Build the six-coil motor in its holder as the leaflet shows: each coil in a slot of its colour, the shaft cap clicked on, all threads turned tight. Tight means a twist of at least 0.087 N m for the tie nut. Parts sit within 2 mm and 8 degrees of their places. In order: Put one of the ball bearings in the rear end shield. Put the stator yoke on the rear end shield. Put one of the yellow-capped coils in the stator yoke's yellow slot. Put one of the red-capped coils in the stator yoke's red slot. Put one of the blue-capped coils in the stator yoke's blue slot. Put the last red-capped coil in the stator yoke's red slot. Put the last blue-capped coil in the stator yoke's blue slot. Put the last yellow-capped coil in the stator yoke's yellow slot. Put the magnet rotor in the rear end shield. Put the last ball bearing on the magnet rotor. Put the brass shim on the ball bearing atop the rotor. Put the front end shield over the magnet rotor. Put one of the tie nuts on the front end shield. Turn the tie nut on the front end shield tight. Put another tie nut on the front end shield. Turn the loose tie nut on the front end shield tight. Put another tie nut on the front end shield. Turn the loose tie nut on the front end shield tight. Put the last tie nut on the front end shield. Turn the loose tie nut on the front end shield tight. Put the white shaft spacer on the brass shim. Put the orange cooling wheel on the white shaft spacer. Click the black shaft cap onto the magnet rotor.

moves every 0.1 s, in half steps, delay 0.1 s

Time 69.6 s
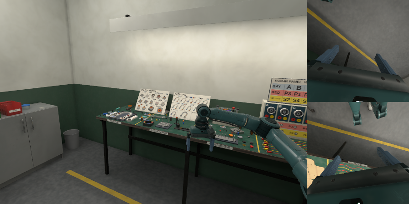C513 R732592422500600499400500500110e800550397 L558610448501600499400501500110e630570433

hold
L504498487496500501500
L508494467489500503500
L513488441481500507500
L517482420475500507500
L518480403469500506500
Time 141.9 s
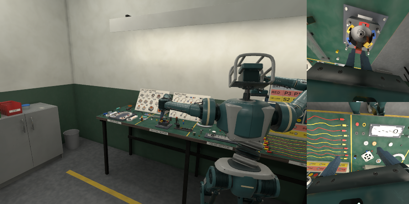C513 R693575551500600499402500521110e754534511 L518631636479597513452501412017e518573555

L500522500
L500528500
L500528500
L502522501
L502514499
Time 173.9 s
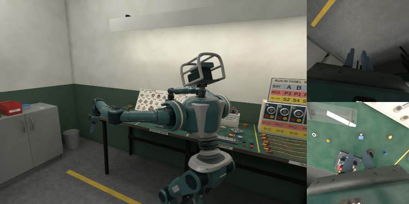C513 R546622665500600500599500511028e602557616 L388622528476597494527501404022e445570470

R512506543500538500500
R509520534500530500500
R505542520500514500500
R503554509
R503550505
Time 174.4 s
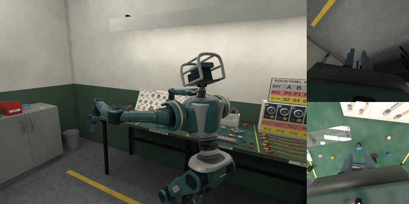C513 R549626674500600500599500484031e594564616 L388622528476597494527501404022e445570470

R499532502502500501500
R498514501
R500504500
hold
hold
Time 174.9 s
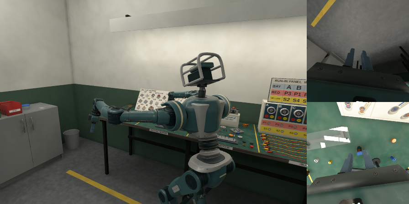C513 R549634675500600500599500484031e594568616 L388622528476597494527501404022e445570470

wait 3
R503516497500502500495
R507532496498506501500
R507536496
R502528499
hold
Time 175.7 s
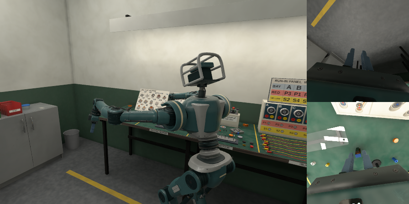C513 R550639674500600499598500481026e595570616 L388622528476597494527501404022e445570470

R498506499
hold
R500500500500500500482
hold
hold
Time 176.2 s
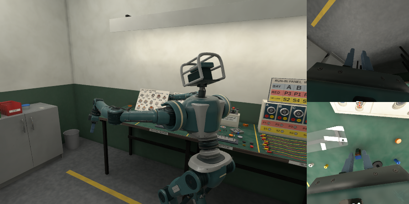C513 R550641674500600499598500481023e595571616 L388622528476597494527501404022e445570470

hold
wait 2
R500482500
R500460500
R500434500
R500420500
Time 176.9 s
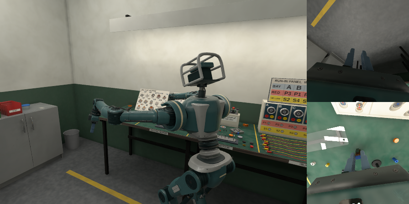C513 R550637674500600499598500481017e596569616 L388622528476597494527501404022e445570470

R500412500
R502416499
R501430498
R500448500
R500472500
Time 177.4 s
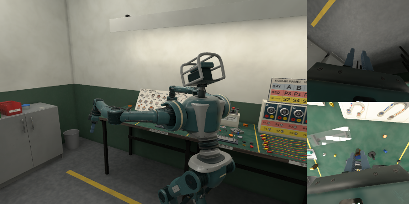C513 R550616674500600499598500481017e597559615 L388622528476597494527501404022e445570470

hold
hold
hold
hold
R486500483500496500500
R473500463500492500500e516474496
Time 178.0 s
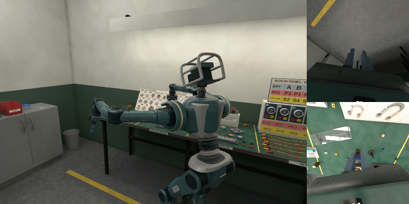C513 R550612674500600499598500482017e596558615 L388622528476597494527501404022e445570470

R459498440500488500500e518468497
R452498428500486500500e514470496
R445500419500484500500
R443500417500484500500
R441502416500484500500
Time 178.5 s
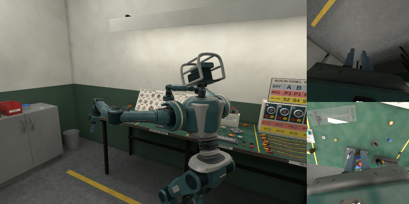C513 R538612657500600500600500494017e599551614 L388622528476597494527501404022e445570470

R445508419498484499500
R462532445
R483554474500496500500
R495556494
R498540499
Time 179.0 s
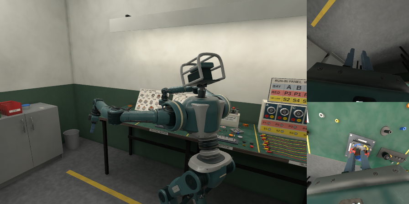C513 R528620643500600500600500503017e595551613 L388622528476597494527501404022e445570470

R500520500
hold
R502500501499500502500
hold
hold
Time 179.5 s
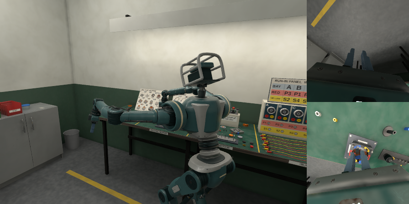C513 R528624643500600500600500503017e595553613 L388622528476597494527501404022e445570470

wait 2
R498510499501500498500
R498520499502502499500
R498524499
R500520500
R500514500
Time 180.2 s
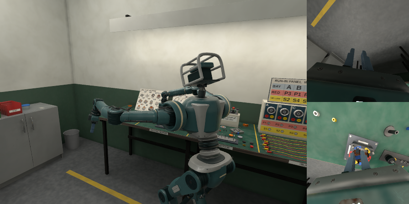C513 R528627643500600501600500502017e594554614 L388622528476597494527501404022e445570470

R500510500
hold
hold
hold
R500510500
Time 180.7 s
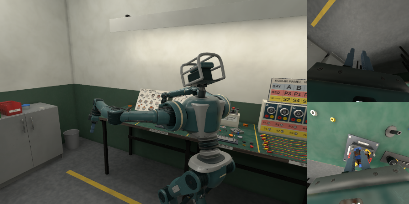C513 R528630643500600501600500502017e594556614 L388622528476597494527501404022e445570470

R500522500
R500530500
R500526500
R500520500
R500512500
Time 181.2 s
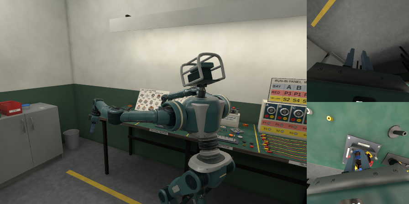C513 R528635643500600501600500502017e594558614 L388622528476597494527501404022e445570470

R500506500
R500502500
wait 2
R500502500500500500510
R500502500500500500505
hold
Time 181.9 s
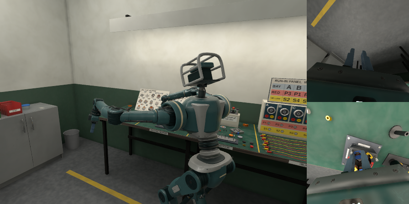C513 R528637643500600501600500502023e593559614 L388622528476597494527501404022e445570470

hold
R500492500
R500478500
R500460500
R500442500
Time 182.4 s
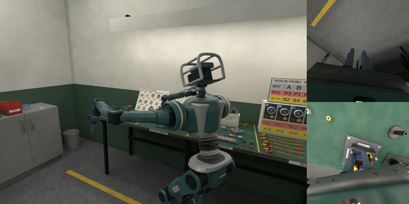C513 R528636643500600501600500502022e594558614 L388622528476597494527501404022e445570470

R500438500
R501448498
R500464500
hold
R500496500
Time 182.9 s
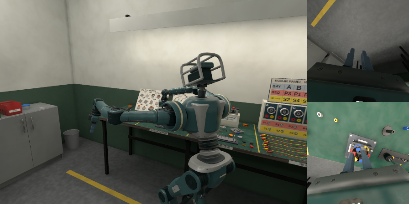C513 R528622642500600501600500502022e595552613 L388622528476597494527501404022e445570470

Re495492496
hold
hold
hold
B501501501
B506506506
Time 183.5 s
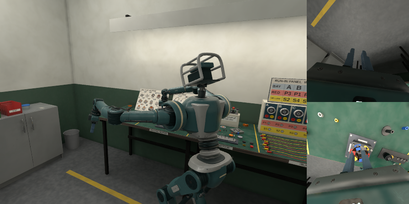C513 R528621643500600501600500502022e595551613 L388622528476597494527501404022e445570470

B514513514
B522521522
B528527527
B532531532
B535534535
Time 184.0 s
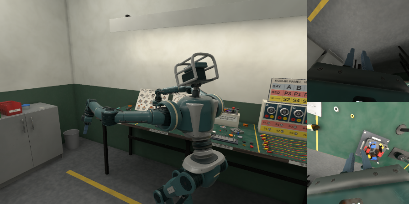C513 R508621642500600501600500508022e577551616 L376622520476597493532501405022e435570465

B537536537
B537536537
B535534535
B532531532
B529528528
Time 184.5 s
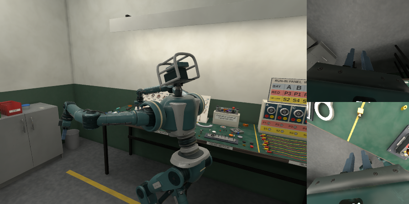C513 R464621638500600501598500521022e536551621 L349622499478597490544501410022e416570453

B523522523
B516515516
B508508509
hold
R502500501
